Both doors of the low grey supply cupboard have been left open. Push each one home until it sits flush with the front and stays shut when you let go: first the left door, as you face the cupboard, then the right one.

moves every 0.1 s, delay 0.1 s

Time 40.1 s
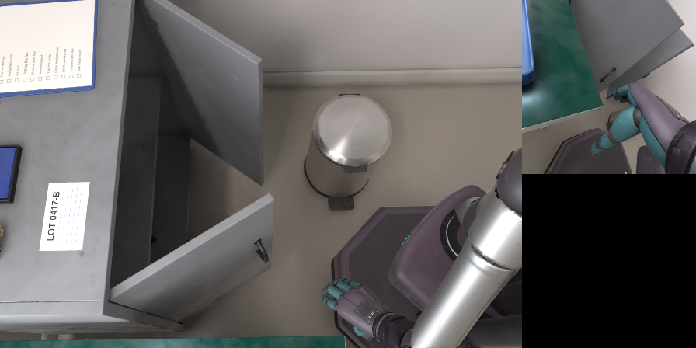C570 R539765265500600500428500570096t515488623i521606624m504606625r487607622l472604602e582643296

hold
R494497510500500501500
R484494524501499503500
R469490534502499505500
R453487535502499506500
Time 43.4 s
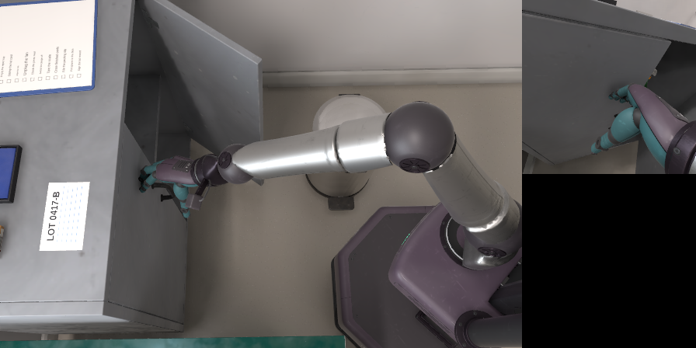C570 R441756326467589469415487551096t515488623i519599626m504606625r487607622l472604602e552661319

Ri503510497
Ri504512496
Ri505513496
R510499505497500500500i505515495
R526496515493502498500i505516494e517490510
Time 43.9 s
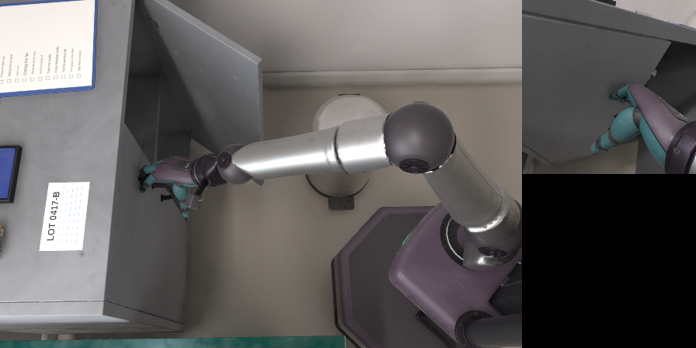C570 R441756326467589469415486551096t515488623i519598626m504606625r488607622l472604602e552661319

R544492526489504498500i505516494e529482512
R558488533486505497500i502508497e537477509
R566487537485506498500i498497501e541476510
R569487538485507498500i497493503e543478509
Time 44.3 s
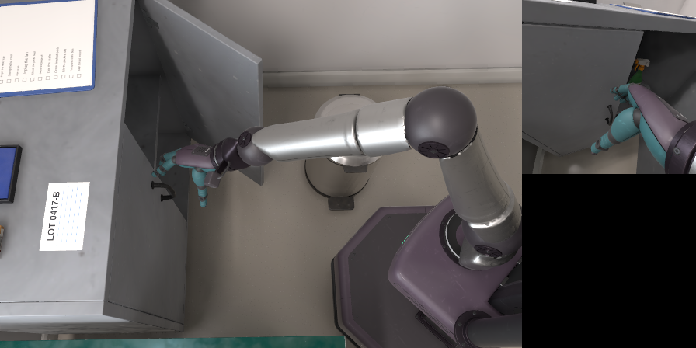C570 R454753333467586460417495556096t515488623i524614621m504606625r487607622l472604602e559656323

R570487538485508499500i498493503e542480506
R570488538486508500500
R569488539487508502500
R569489539488507503500
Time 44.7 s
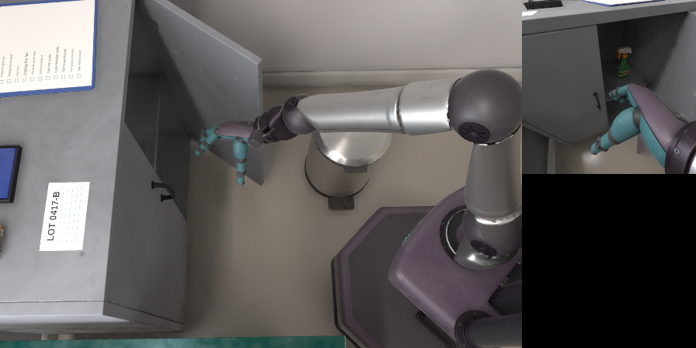C570 R478749347463578449423505564096t515488623i521606624m504606625r487607622l472604602e576648326

R568489541488508504500
R567490543489507505500
R564490546489507506500
R562491549490507507500
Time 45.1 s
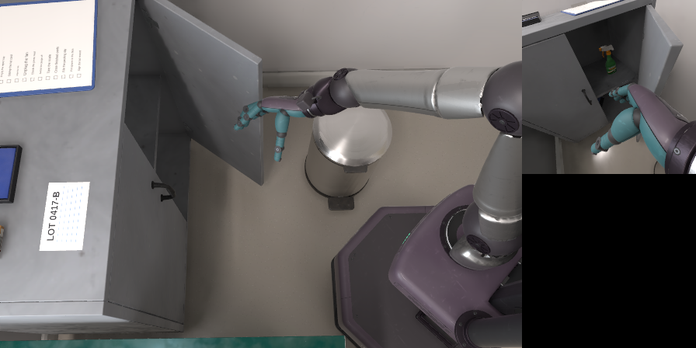C570 R496745358456570444428509568096t515488623i521606624m504606625r487607622l472604602e583646327

R555492554491507509500
R546493559492507510500
R527494563493507511500
R506496563494506511500
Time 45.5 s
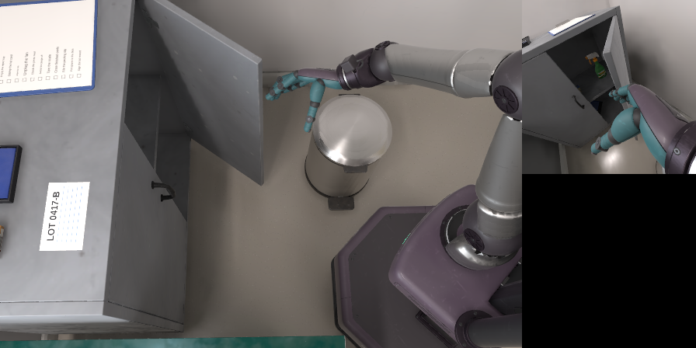C570 R512743375445560441432510573096t515488623i521606624m504606625r487607622l472604602e588647333

R483498556495506512500e484524541
R464500546496506513500
R457501526497505511500
R459501503498503509500
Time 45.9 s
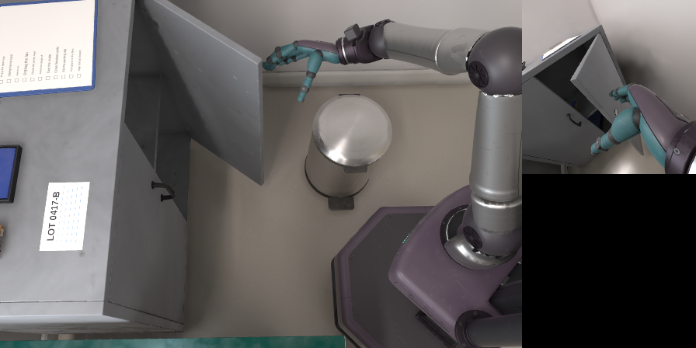C570 R506742393435549442436505577096t515488623i521606624m504606625r487607622l472604602e584653346

R467500485499501506500
R474500476
R475500470499498502500
R473500466
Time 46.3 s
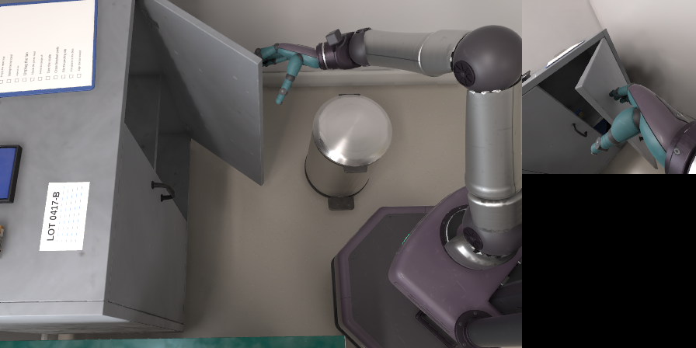C570 R495742390431544442437502577096t515488623i521606624m504606625r487607622l472604602e580657349

R465500461500497502500
R458500457500496502500
R450500456500496502500
R445500458500496502500i499499500
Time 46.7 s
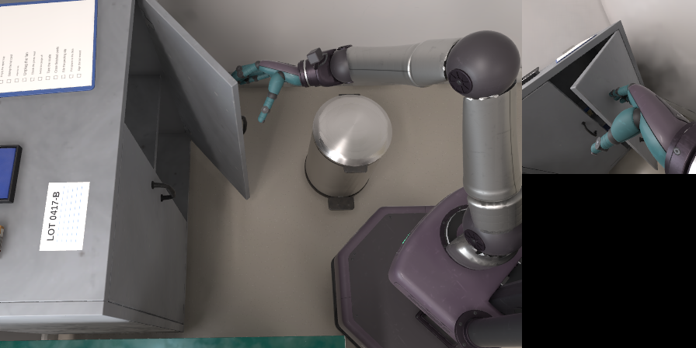C570 R482742376433542439433501575096t515488623i521606624m504606625r487607622l472604602e576657346

R442500463500496502500
R442500468500496501500
R444499474500496501500i501501500
R447499479500497501500
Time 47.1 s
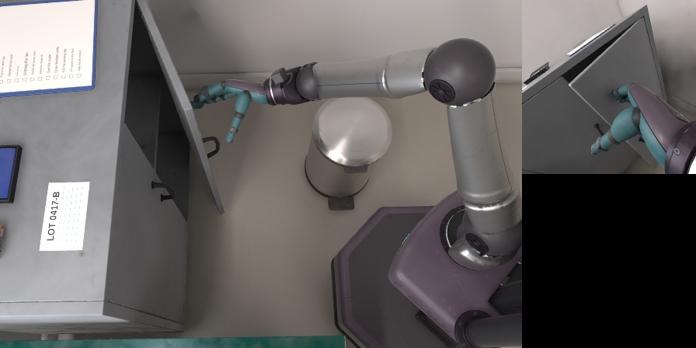C570 R463742365435541436430501571096t515488623i520606624m504606625r487607622l472604602e568660345

R451499485500497502500
R455499489
R460500492499498502500
R465500495500498501500
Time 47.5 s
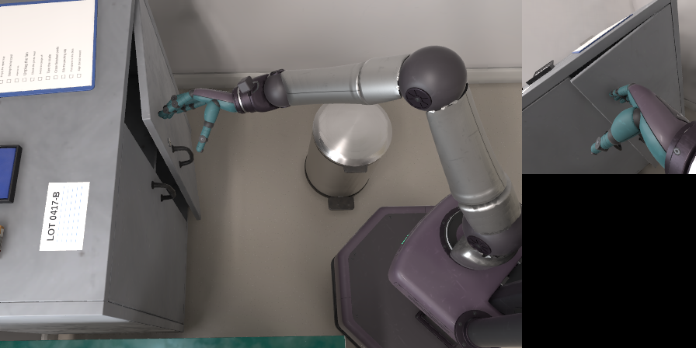C570 R450742361436540434428500569096t515488623i521606624m504606625r487607622l472604602e562665346

R470500497500498501500
R475499498
R483499499
R490498499
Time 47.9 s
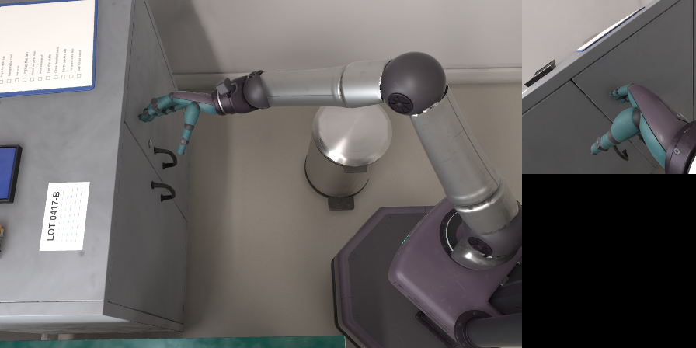C570 R440743360437539433427499568096t515488623i521604625m504606625r487607622l472604602e556670347

hold
R495500496i501507498
Ri502509497
Ri502511496
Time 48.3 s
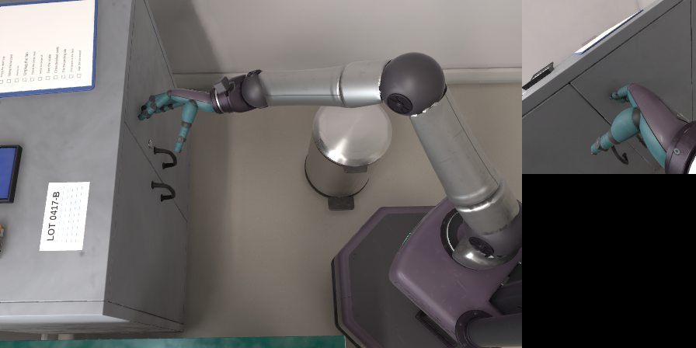C570 R439742361436539434428499569096t515488623i520599626m504606625r487607622l472604602e555671347

Ri502512496
R505500497i503514495e500499498
R518500500i503515495e507493499
R533500504i503515494e515488500
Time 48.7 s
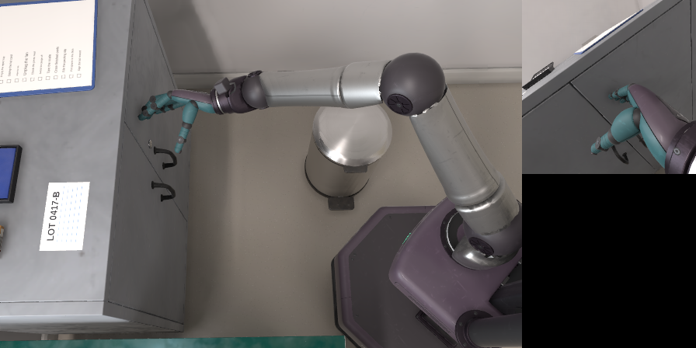C570 R440742360436539433427499569096t515488623i521605624m504606625r487607622l472604602e556670346

R548499510e522483502
R556498512i499497501
R560498513i498493503
R557499512i499493503
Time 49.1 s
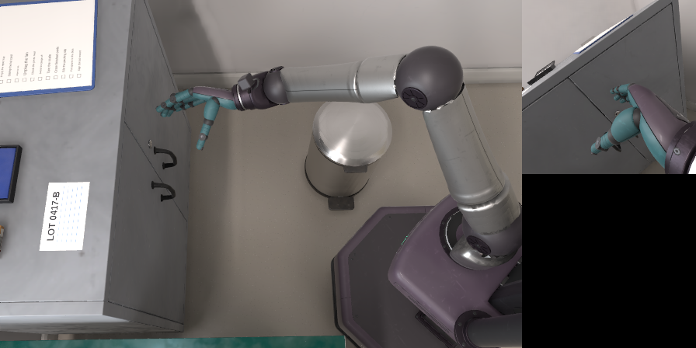C570 R454742363437539433427499568096t515488623i522612622m504606625r487607622l472604602e561666346

R551499510
R538500507i500498501
hold
hold
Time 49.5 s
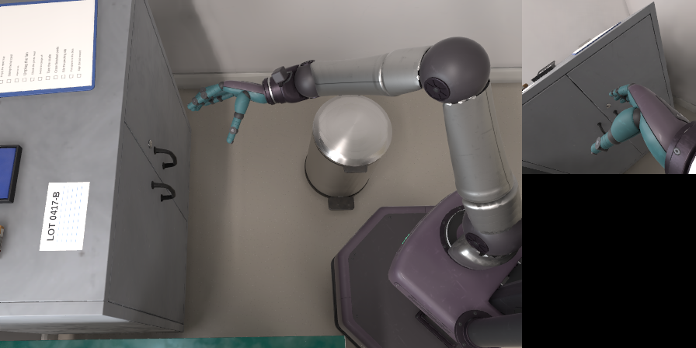C570 R469742366437539433427499568096t515488623i521607624m504606625r487607622l472604602e569661347

R504499500
hold
hold
hold
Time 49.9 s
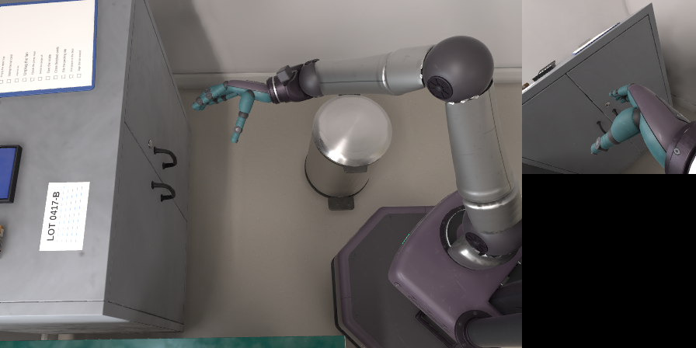C570 R470742366437539433427499568096t515488623i521606624m504606625r487607622l472604602e570660347

hold
hold
R501499500
hold
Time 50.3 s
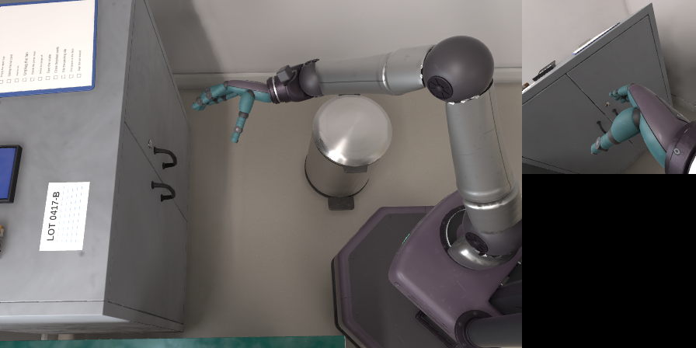C570 R470742366437539433427499568096t515488623i521606624m504606625r487607622l472604602e570660347

hold
hold
hold
hold
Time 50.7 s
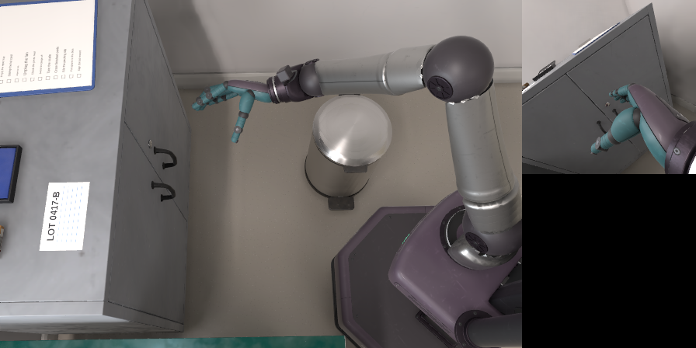C570 R470742366437539433426499568096t515488623i521606624m504606625r487607622l472604602e570660347

done
